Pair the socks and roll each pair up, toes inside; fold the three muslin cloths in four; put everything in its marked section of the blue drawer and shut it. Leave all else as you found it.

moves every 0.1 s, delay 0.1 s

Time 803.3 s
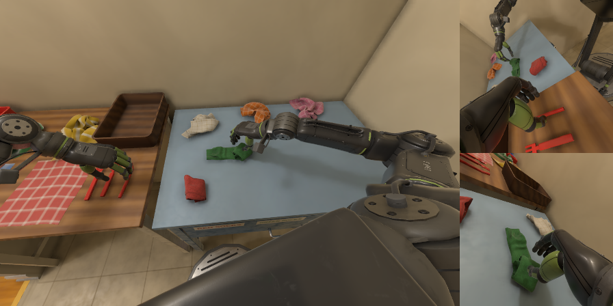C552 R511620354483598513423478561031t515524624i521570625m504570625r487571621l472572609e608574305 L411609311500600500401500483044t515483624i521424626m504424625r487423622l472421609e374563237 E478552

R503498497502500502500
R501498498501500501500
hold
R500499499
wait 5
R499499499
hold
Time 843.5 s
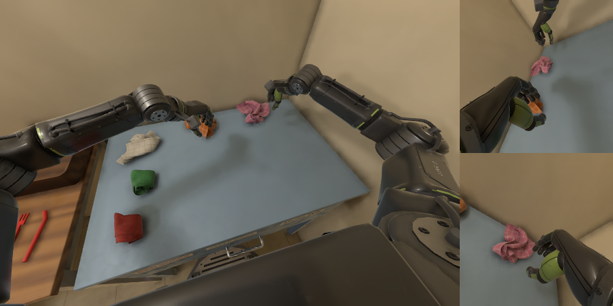C552 R549602399497598520485480597036t515521625i521573626m504572625r488573622l472576610e603569308 L479597353509599514447517417036t515479624i521428625m504427625r487426622l472425609e399558282 E485552

R504497504501503500500 L506498502500496500500
L502499500500498500500
hold
R499499499
hold
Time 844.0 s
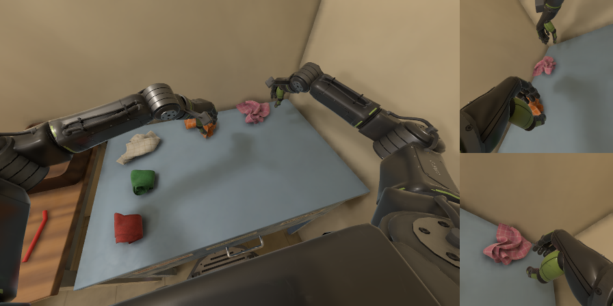C552 R551602402498598521490479597036t515521625i521573626m504572625r488573622l472576610e602569308 L482597355508598515452517414036t515479624i521428625m504427625r487426622l472425609e402558284 E485552

hold
hold
R498498498
L499498498
hold
hold
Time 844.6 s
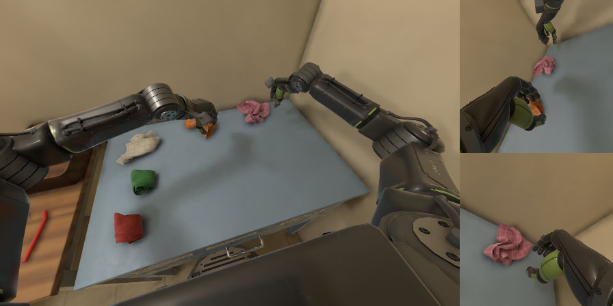C552 R551602402498598521490479597036t515521625i521573626m504572625r488573622l472576610e602569308 L482596355508598515452517414036t515479624i521428625m504427625r487426622l472425609e402558284 E485552

L499499499
hold
R498499499t500502500i500498500m500499501r500498500l500498500
R496500500501498500500
R493503502501495501500t500501500m500499500r500499500
R489505503502492501500
R485507506503490501500
R482510508504487501500
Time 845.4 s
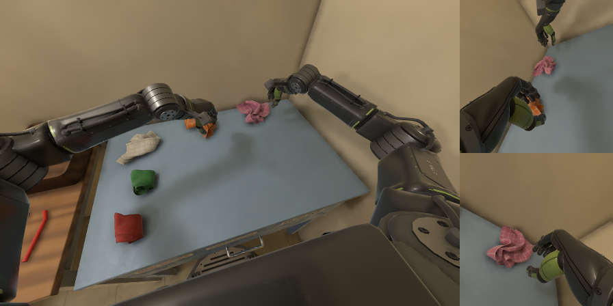C552 R548603404495597522483477596033t515523625i521571626m504571625r488571622l472574610e601570309 L481596355508598515452517414036t515479624i521428625m504427625r487426622l472425609e402558284 E485552

R479511509504485501500
R478511509504485502500
R478511509504485502500
R479512509504485501500
R481511508504487501500
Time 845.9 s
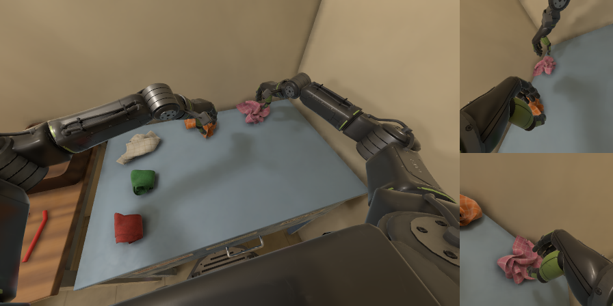C552 R537610409486596526459471586033t515523625i521571626m504571625r488572622l472574610e595574312 L481596355508598515452517414036t515479624i521428625m504427625r487426622l472425609e402558284 E485552

R485511507504490501500
R489512505503493501500
R493512503501496501500
R496512501500498500500
R497512500500499500500
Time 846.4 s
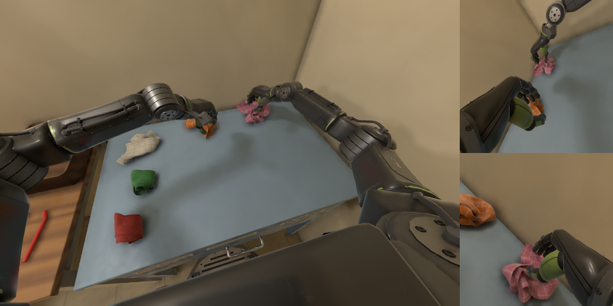C552 R530617413480594528446466577033t515523625i521571626m504571625r488572622l472574610e588578315 L482596355508598515452517414036t515479624i521428625m504427625r487426622l472425609e402558284 E485552

R498512501
R498512501e493503502
R497511500
R498511501
R498510501
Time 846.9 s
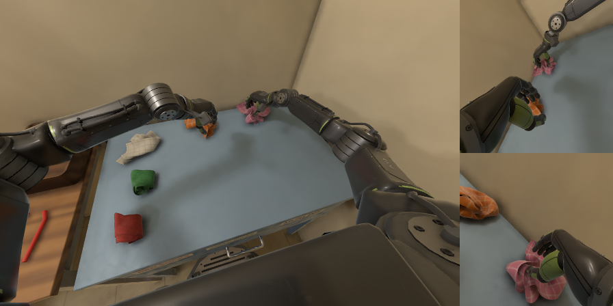C552 R529624415480594527445466576033t515523625i521571626m504571625r488572622l472574610e584580316 L482596355508598515452517414036t515479624i521428625m504427625r487426622l472425609e402558284 E485552

R498508500
R498505499
R499503499
R499501499
hold
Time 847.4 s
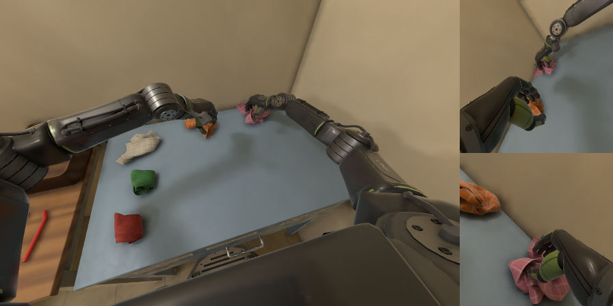C552 R528629415480594527445466576033t515523625i521571626m504571625r488572622l472574610e582582316 L482596355508598515452517414036t515479624i521428625m504427625r487426622l472425609e402558284 E485552

hold
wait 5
Rt500506500i500494500m500495500r500495500l500496500
hold
Rt500506500i500494500m500495500r500495500l500496500
Rt500505500i500494500m500495500r500495500l500494500
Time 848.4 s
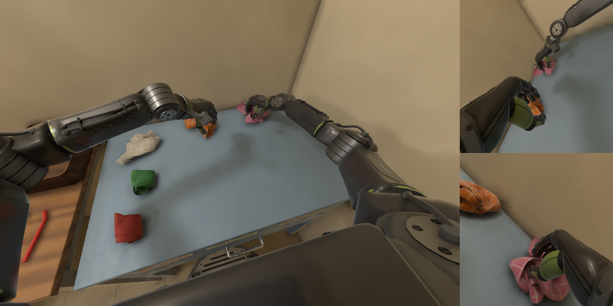C552 R528630415480594527445466576023t515528625i521565626m504566625r488567622l472570610e581582316 L482596355508598515452517414036t515479624i521428625m504427625r487426622l472425609e402558284 E485552

Rt500505500i500494500m500495500r500495500
Rt500505500i500493500m500495500r500495500l501494499
Rt500505500i500493500m500495500r500495500l501493499
Rt499505500i500493500m500495500r500495500
Rt499506500i500493500m500495500r500495500l500496500
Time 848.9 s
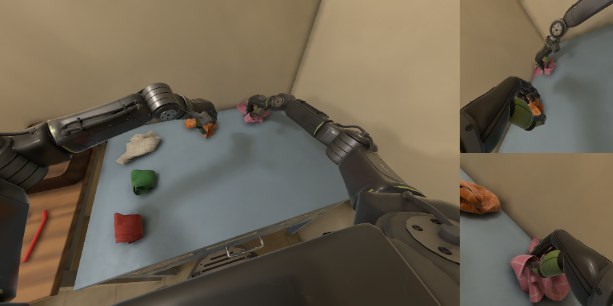C552 R528629415480594527445466576008t516534625i521556626m504560626r488560622l473561609e581582316 L482596355508598515452517414036t515479624i521428625m504427625r487426622l472425609e402558284 E485552

Rt500506500i500493499m500495500r500495500l500496500
Rt500507500i500493498m500494500r500495500l500496500
Rt500509499m500494499r500495500l500496500
Rt500505499i499496499m500493499r500495500l500496500
Rm500493499r500495500l500496500
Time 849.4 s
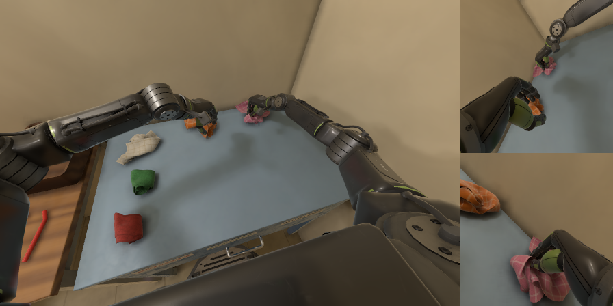C552 R528629415480594527445466576001t515537626i522552626m504554627r488551622l472554609e581582316 L482596355508598515452517414036t515479624i521428625m504427625r487426622l472425609e402558284 E485552

Rt501508498m500497499r500496500l500495500
Rt502525491i499488495m500494496
Rt505541481i498479490m501490493
Rt507550471i497472486m501486492
Rm501485492
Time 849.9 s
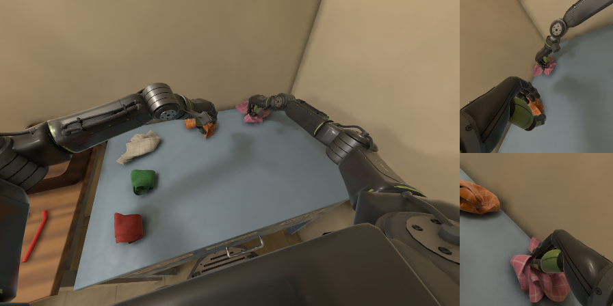C552 R528629415480594527445466576000t515538626i521552626m504554627r488548622l472549609e581582316 L482596355508598515452517414036t515479624i521428625m504427625r487426622l472425609e402558284 E485552

hold
hold
Rm496485492
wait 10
R500496497 L499499498
R500494496 L499499496
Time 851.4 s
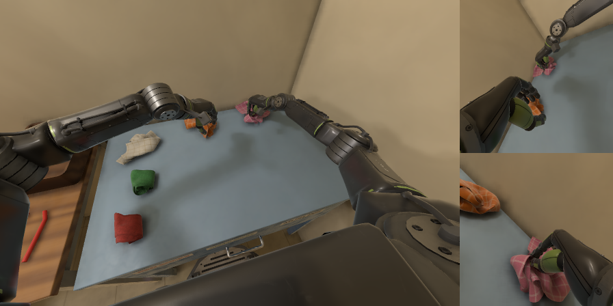C552 R528629415480594527445466576000t515538626i521551626m509554627r488548622l472549609e581582316 L482596355508598515452517414036t515479624i521428625m504427625r487426622l472425609e402558284 E485552

R500492495 L498499494
R500489493 L497499493
R501486492 L496499492
R501484490 L496499490
R501481488 L495499488
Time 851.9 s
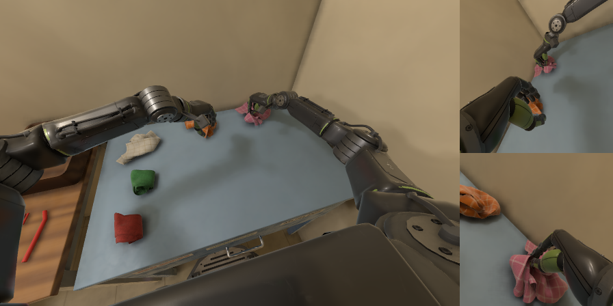C552 R529624412480594528445466576000t515538626i521551626m509554627r488548622l472549609e587580314 L480596351508598515452517414036t515479624i521428625m504427625r487426622l472425609e399558282 E485552

R501479486 L495499487
R501476485501500500500 L495499486
R502474483 L495499484500501500500
R501472481 L495499484
R501471480 L495500484501501499500e491498492
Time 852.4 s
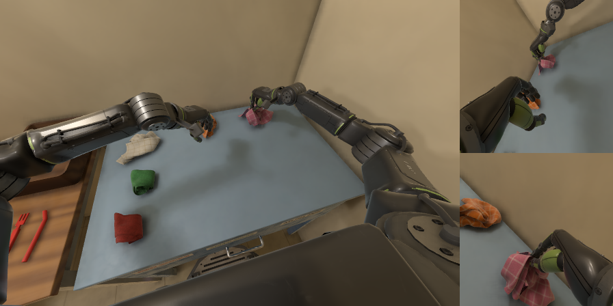C552 R530613405480594529445465576000t515538626i521551626m509554627r488548622l472549609e594577311 L478596345508598515451518414036t515479624i521428625m504427625r487426622l472425609e396559279 E485552

R501470478501501500500 L497500483501502499500e491499492
R501469477501501501500 L497500483501502499500
R500468476501501501500e516486491 L498500483501503499500
R500467475501501501500 L499500483501503499500
R500467474501501501500 L498501483501503499500
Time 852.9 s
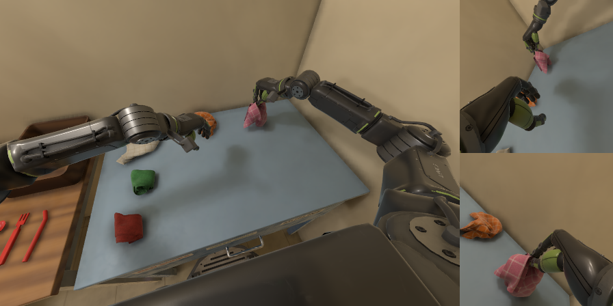C552 R530597394479593531447463576000t515538626i521551626m509554627r488548622l472549609e604571306 L477597337511598517448520417036t515479624i521428625m504427625r487426622l472425609e391559275 E485552

R500467474501501500500 L498501482501503499500
R500466474501502500500 L498501482501503499500
R500467473501502501500 L499501483501503499500
R500467473501501501500 L499501483501503499500
R500467474501501501500 L499500483501503499500
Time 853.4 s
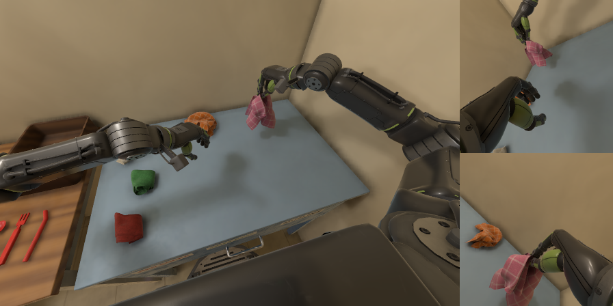C552 R531579380479592534450460577000t515538626i521551626m509554627r488547622l472549609e611564301 L477598328513597519444523420036t515479624i521428625m504427625r487426622l472425609e386561270 E485552

R500468475501501501500 L499501484501503499500
R500471476501501500500 L499501484501503499500
R499475480501501500500 L499500486501503500500
R499477482 L499500488501502500500
R500481486 L499500491501501499500
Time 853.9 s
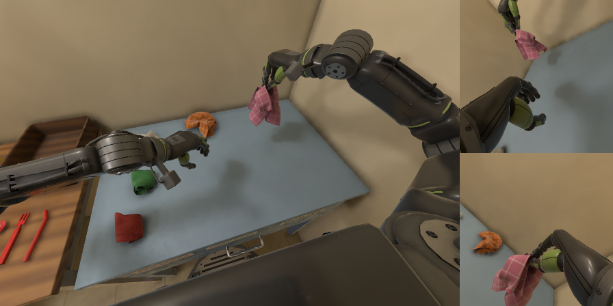C552 R531564368478591536452458577000t515538626i521551626m509554627r488547622l472549609e615559298 L477599320515597520440525424036t515479624i521428625m504427625r487426622l472425609e383563265 E485552

R500485489500501500500 L499500492500501499500
R499490491 L499500494500501500500
R499493494501500500500 L499500496500501500500
hold
R500498498
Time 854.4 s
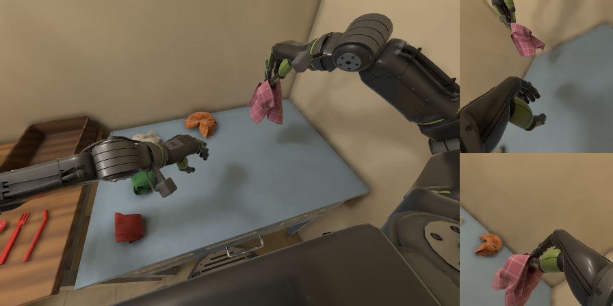C552 R531558364478590537453457577000t515538626i521551626m509554627r488547622l472549609e616557298 L476599318516597520439526425036t515479624i521428625m504427625r487426622l472425609e382563263 E485552

L500499499
hold
hold
hold
R499499499
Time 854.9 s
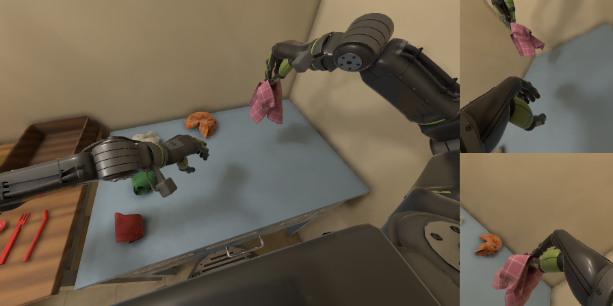C552 R531558364478590537453457577000t515538626i521551626m509554627r488547622l472549609e616557297 L476599318516597520439526425036t515479624i521428625m504427625r487426622l472425609e382563263 E485552

hold
hold
hold
hold
hold
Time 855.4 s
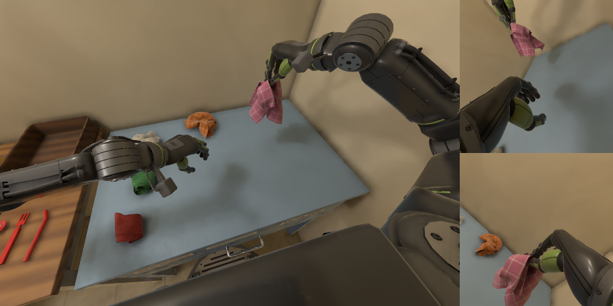C552 R531558364478591537453457577000t515538626i521551626m509554627r488547622l472549609e616557297 L476599318516597520439526425036t515479624i521428625m504427625r487426622l472425609e382563263 E485552

hold
hold
hold
hold
hold
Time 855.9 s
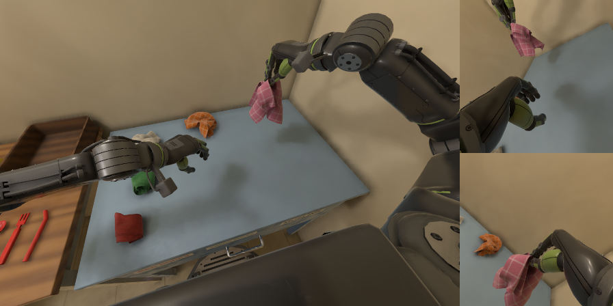C552 R531558364478591537453457577000t515538626i521551626m509554627r488547622l472549609e616557298 L477599318516597520439526425036t515479624i521428625m504427625r487426622l472425609e382563263 E485552

hold
hold
hold
hold
hold
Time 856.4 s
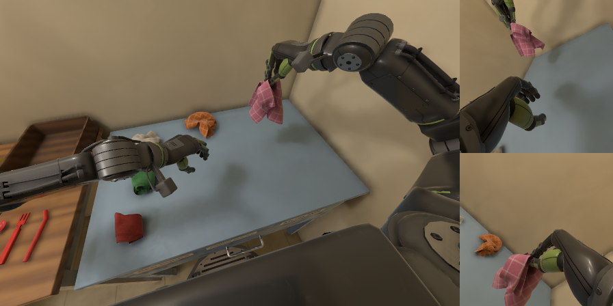C552 R531558364478591537453457577000t515538626i521551626m509554627r488547622l472549609e616557298 L477599318516597520439526425036t515479624i521428625m504427625r487426622l472425609e382563263 E485552

hold
hold
hold
hold
hold
R499501497
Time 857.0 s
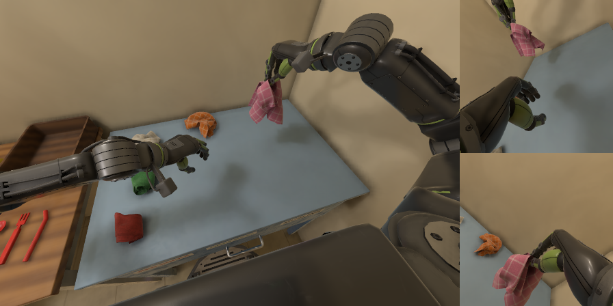C552 R531558364478591537453457577000t515538626i521551626m509554627r488547622l472549609e616557298 L476599318516597520439526425036t515479624i521428625m504427625r487426622l472425609e382563263 E485552

R498504496
R496508494499500500500
R495512492
R494516489499500499500
R493520487499500499500
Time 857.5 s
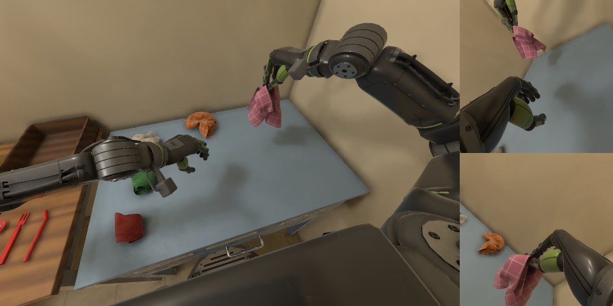C552 R530562362478591536453458578000t515538626i521551626m509554627r488547622l472549609e616558297 L476599318516597520439526425036t515479624i521428625m504427625r487426622l472425609e382563263 E485552

R492525485498500499500
R491529484498500499500
R490531483498500499500e500505498
R489532482497500499500
R490531484497500499500
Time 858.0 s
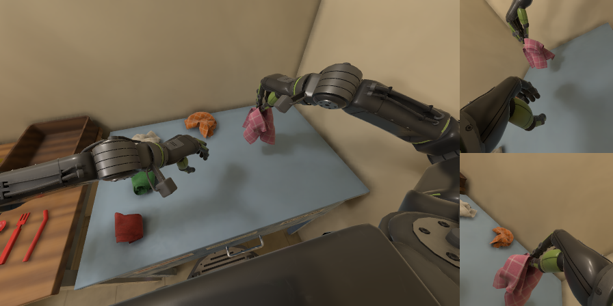C552 R526577354480592533452462579000t515538626i521551626m509554627r488547622l472549609e617561295 L476599318516597520439526425036t515479624i521428625m504427625r487426622l472425609e382563263 E485552

R491531487497500498500
R494530491497500498500
R496529495497500498500
R497527499497500498500
R499525503496500498500
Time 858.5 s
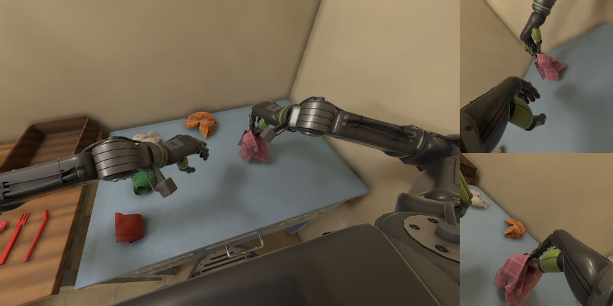C552 R522596349484595527451469581000t515538626i521551626m509554627r488547622l472549609e615568296 L476600318516597520439526425036t515479624i521428625m504427625r487426622l472425609e382563263 E485552

R502523507496500498500
R503522510496500497500
R504520513496500497500
R505519515496500498500
R506518516497500498500
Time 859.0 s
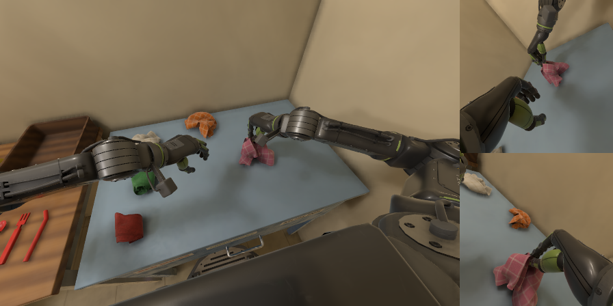C552 R523609354488597519450477584000t515538626i521551626m509554627r488547622l472549609e613571297 L477599318516597520439526425036t515479624i521428625m504427625r487426622l472425609e382563263 E485552

R507518517497500498500
R507517517497500498500e495501506
R507517518497500498500
R507516517497500498500
R506515516497500498500
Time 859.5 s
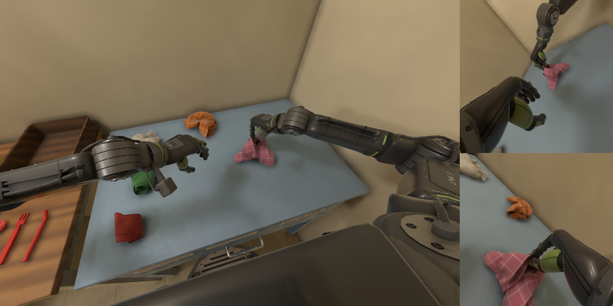C552 R527618363491599514449484585000t515538626i521551626m509554627r488547622l472549609e611572299 L477599318516597520439526425036t515479624i521428625m504427625r487426622l472425609e382563263 E485552

R505513514497500498500
R504511512498500498500
R504508509499501498500
R503506506499500499500
R502504504499500500500
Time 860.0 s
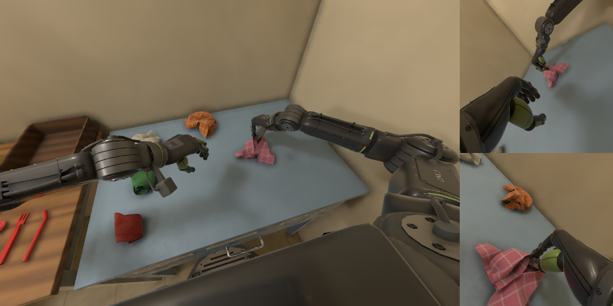C552 R530626371495600508449490585000t515538626i521551626m509554627r488547622l472549609e607574302 L477599317516597520439526425036t515479624i521428625m504427625r487426622l472425609e382563263 E485552

R501502503
hold
R500499499500500499500
R500499499
hold
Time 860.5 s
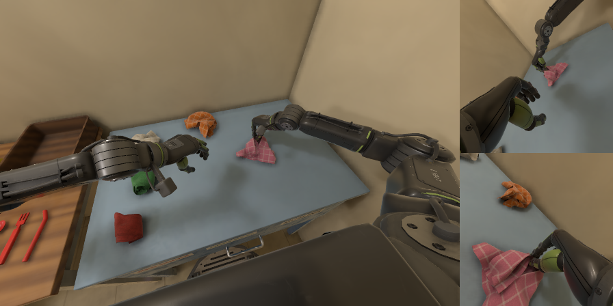C552 R531627372495600507449491586000t515538626i521551626m509554627r488547622l472549609e607574302 L477599317516597520439526425036t515479624i521428625m504427625r487426622l472425609e382563263 E485552

hold
R499498499i497474486
R499497499t504534483i498485493m495493495r499507501l498506501
R499496499t501505496i500505499m495508498r499516501l498518502
R500496499t501482499i501519500m496518499r499528501l500525500
R500496499t502476499i503522499m499518499r500519500
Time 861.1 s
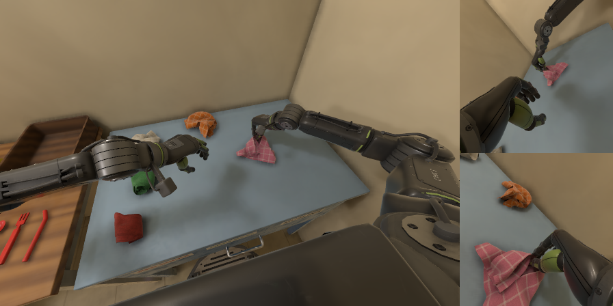C552 R531627372495600507449491586000t513540625i518555626m505557626r487554623l470556610e607574303 L477599317516597520439526425036t515479624i521428625m504427625r487426622l472425609e382563263 E485552

R500496499t501476500i501519499m499514500r501509498
R500496499t500490500i500508499m500506500r501504498l501505499
R500496499t500498500i500501500l501503500
Rr500503500
R500497499t500501500m500499500
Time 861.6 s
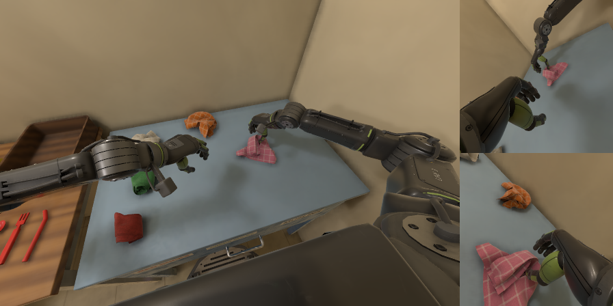C552 R531625372495600507449491586044t515517624i521576625m504576625r487575621l472577609e607574303 L477599317516597520439526425036t515479624i521428625m504427625r487426622l472425609e382563263 E485552

R500496499
R499496499
hold
hold
hold
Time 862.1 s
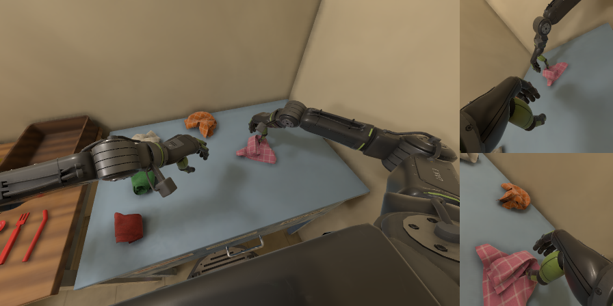C552 R531624372495600507449491586042t515518624i521575625m504575625r487576621l473578609e607574303 L477599317516597520439526425036t515479624i521428625m504427625r487426622l472425609e382563263 E485552

R500496499 L501499499
R500494499 L502500499
R501490499 L504501500
R502487498 L506503501
R505485497 L509504502
R508484496501501500500 L512504502e510502512
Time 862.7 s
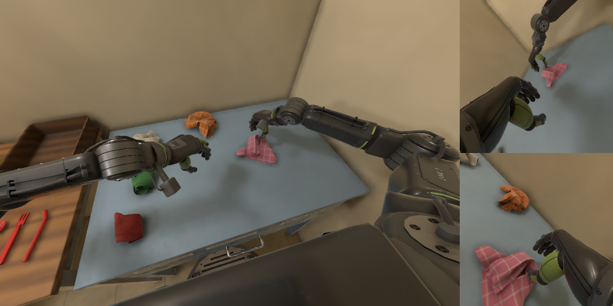C552 R532621372495600507449491586042t515518624i521575625m504575625r487576621l473578609e608572302 L478600318516597520439526425036t515479624i521428625m504427625r487426622l472425609e383564265 E485552

R512482495501501501500 L515504503499500501500
R516482493501501501500 L517505504
R520484492502502501500 L520506504499500501500
R523486491502503501500 L520506505499500502500
R526487490502503501500 L520505504498500502500
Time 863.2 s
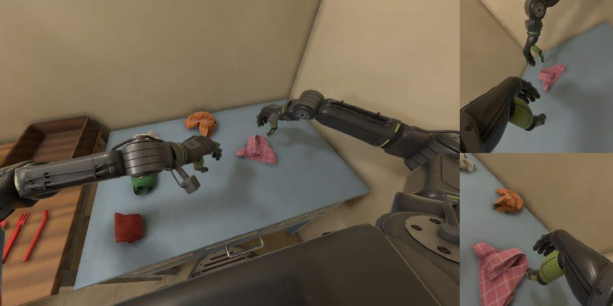C552 R540612369494599510452488587042t515518624i521575625m504575625r487576621l473578609e616566295 L488604321515597518439523424036t515479624i521428625m504427625r487426622l472425609e393567275 E485552

R526489490502502501500 L519505504
R523490491502502501500 L517505504499500501500
R520492492502502501500 L515504504499500501500
R516493493 L512503503499500501500
R513494495501501500500 L509502501499500501500
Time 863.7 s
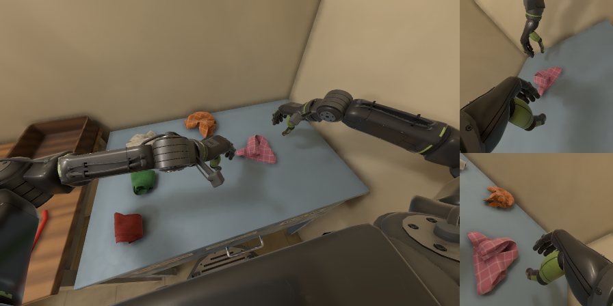C552 R552607365493599514456484588042t515518624i521575625m504575625r487576621l473578609e623559286 L497607324512598515438519424036t515479624i521428625m504427625r487426622l472425609e400569282 E485552

R509495496501501500500 L506501500
R505497497 L504500501e505497504
R502498498 L502499500500500500500
hold
hold
